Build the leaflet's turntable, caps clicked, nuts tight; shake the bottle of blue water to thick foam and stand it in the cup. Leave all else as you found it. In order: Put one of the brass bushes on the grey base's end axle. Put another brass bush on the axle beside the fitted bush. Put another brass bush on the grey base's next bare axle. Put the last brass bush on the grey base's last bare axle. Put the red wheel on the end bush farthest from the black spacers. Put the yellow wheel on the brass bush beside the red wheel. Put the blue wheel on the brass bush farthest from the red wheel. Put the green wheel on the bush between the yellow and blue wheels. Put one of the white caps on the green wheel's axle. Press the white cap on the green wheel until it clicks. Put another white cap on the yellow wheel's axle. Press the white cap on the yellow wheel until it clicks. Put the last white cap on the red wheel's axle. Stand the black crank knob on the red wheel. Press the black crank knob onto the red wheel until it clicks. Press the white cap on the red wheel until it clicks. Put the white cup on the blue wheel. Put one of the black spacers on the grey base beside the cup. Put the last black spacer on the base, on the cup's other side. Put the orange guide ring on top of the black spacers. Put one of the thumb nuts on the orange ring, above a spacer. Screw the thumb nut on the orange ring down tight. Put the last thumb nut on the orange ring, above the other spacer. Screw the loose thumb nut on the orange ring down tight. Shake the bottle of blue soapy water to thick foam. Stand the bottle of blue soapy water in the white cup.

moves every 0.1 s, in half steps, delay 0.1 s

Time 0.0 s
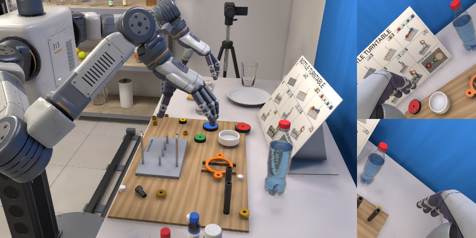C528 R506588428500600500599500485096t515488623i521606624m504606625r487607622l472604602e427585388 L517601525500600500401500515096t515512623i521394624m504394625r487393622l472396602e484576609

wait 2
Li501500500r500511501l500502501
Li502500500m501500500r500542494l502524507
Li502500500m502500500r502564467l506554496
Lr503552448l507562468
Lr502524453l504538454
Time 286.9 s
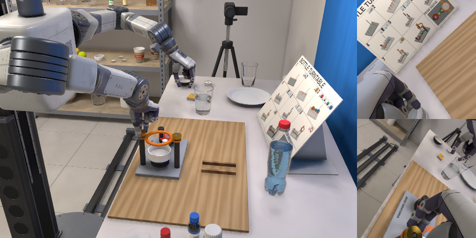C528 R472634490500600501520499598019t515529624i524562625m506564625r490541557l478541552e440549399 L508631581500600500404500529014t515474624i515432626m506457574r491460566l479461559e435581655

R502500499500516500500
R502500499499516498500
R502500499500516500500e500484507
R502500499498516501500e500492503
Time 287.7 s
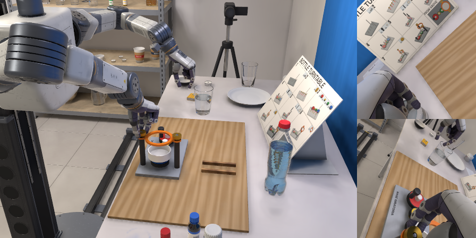C528 R472633490500600500543500590019t515529624i524562625m506564625r490542556l478542551e439544401 L508631581500600500404500529014t515474624i515432626m506457574r491460566l479461559e435581655

R500500500500554500500e498572477
R500500497500558500500
R500502497500574500500
R500500500500486500500e498488504
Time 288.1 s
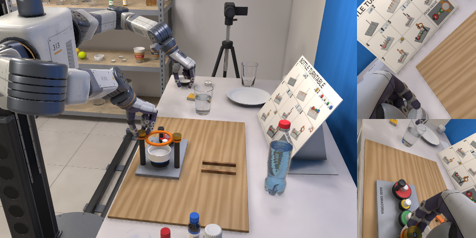C528 R473634490500600500575500567019t516529624i524562625m506564625r490542556l478542551e439557396 L508631581500600500404500528014t515474624i515432626m506457574r491460566l479461559e435581655

Rt501524491r500501500
hold
hold
hold
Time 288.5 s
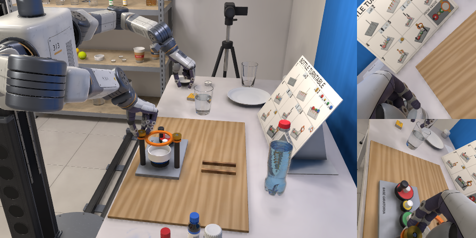C528 R473634490500600500566500575019t516529624i524562625m505564625r490543556l478542551e439556396 L508631581500600500404500529014t515474624i515432626m506457574r491460566l479461559e435581655

R500500500500526500500
R500500500500556500500
R500500500500584500500
R502500499500594500500e566524551
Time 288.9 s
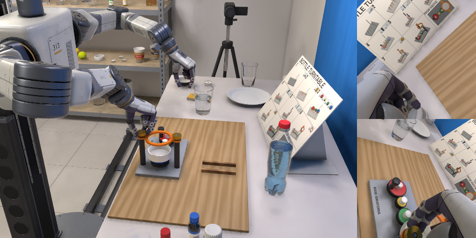C528 R472634490500600500582500557019t515529624i524562625m505564625r490543556l478542551e441559397 L508631581500600500404500528014t515474624i515432626m506457574r491460566l479461559e435581655

R502500499500580500500
R502500499500556500500
R502500499500540500500
R500500497500536500500
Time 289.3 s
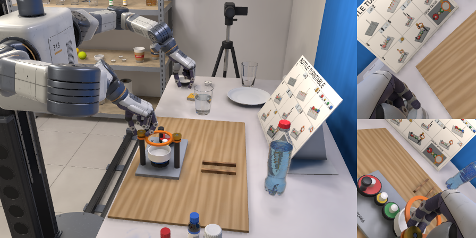C528 R473634491500600501599500510019t515529624i524562625m506564625r490543556l478542551e452563406 L508632581500600500404500529014t515474624i515432626m506457574r491460566l479461559e435581655

R500500500498536501500e532500538
R500500500498536501500
R500498497497536500500
R500500497500536500500
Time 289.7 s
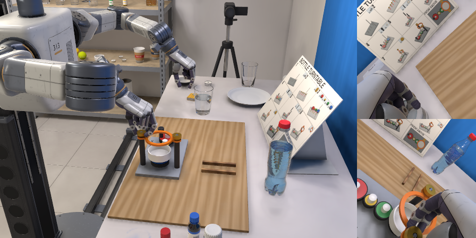C528 R473634491500600501599500485019t515529624i524562625m506564625r490543556l478542551e458564413 L508632581500600500404500528014t515474624i515432626m506457574r491460566l479461559e435581655

R500500497500536500500
R499500498500536500500t501525491m500488495e522504538
R499500498498536501500e522490538
R499500498498540501500e522472548
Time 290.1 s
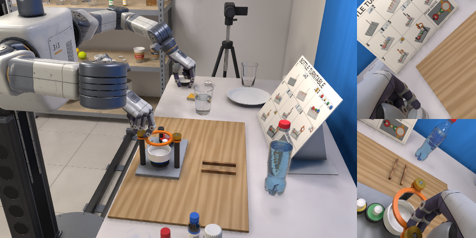C528 R473634490500600501592500460019t515529624i524562625m506564625r490543556l478542551e463566420 L508631581500600500404500529014t515474624i515432626m506457574r491460566l479461559e435581655

R499500498500564500500e525444570
R500500497500588500500e525426590
R500498497500590500500e518452573
R499498498500576500500
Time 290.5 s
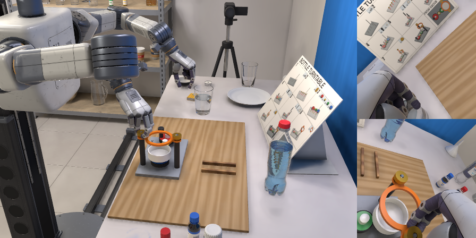C528 R473634490500600500563500422019t514529624i524561625m506564625r490543556l478542551e468556433 L508632581500600500404500528014t515474624i515432626m506457574r491460566l479461559e435581655

R498500497500546500500
hold
R499498498
hold
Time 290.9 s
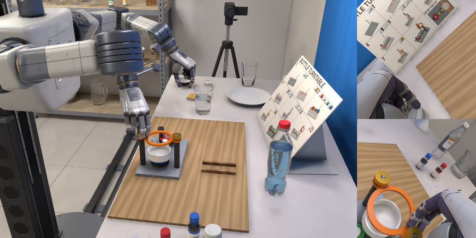C528 R473634490501600500539500408019t514529624i524561625m506564625r490543556l478542551e469555439 L508632581500600500404500529014t515474624i515432626m506457574r491460566l479461559e435581655

hold
R499500498501494502500t501513497i498494498m500493498
R499500498501486502500t500501500i500501500m500500501
R499498498500458500500t500498500i500502500m500502500
R497498500500428500500t500496500i500504500m500504500e485474472
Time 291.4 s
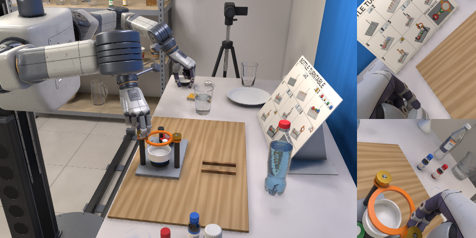C528 R473634490500600500542500409021t514527624i524562625m506564626r490543556l478542551e469555438 L508632581500600500404500529014t515474624i515432626m506457574r491460566l479461559e435581655

R497500500500400500500t499494499i500509499m500508499r500499502l500499501
R499500498500382500500t500494500i500509500m500506500r500498504l501498505e457466422
R499498498502376499500t500498500i500506500r500499503l500499503
R499498498502374499500i500501500r500499506l501499505e422476386
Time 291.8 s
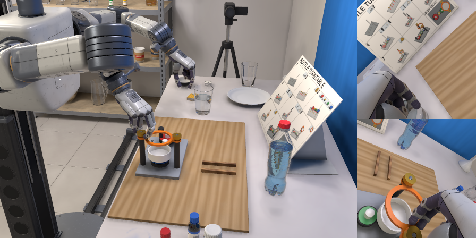C528 R473634490500600500587500452034t514522624i524570625m506571625r490542558l478541553e464550429 L508632581500600500404500529014t515474624i515432626m506457574r491460566l479461559e435581655

R497498500500374500500l500499504
R498498501500376500500r500499505e408480401
R500498503502382499500r500500502l500499502e420470432
R501498502503392500500r500500502e444440481
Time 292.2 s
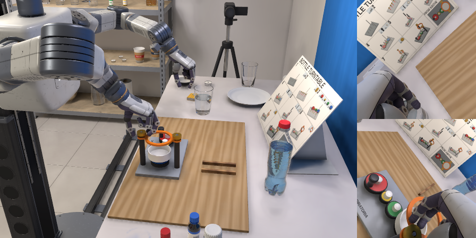C528 R472634490499600499593501536035t515522624i524571625m506572626r490541564l478539558e448546408 L508631581500600500404500529014t515474624i515432626m506457574r491460566l479461559e435581655

R501498502503414500500l501500501
R504496502504444499500
R503498500502468499500
R500500497500476500500e503470525
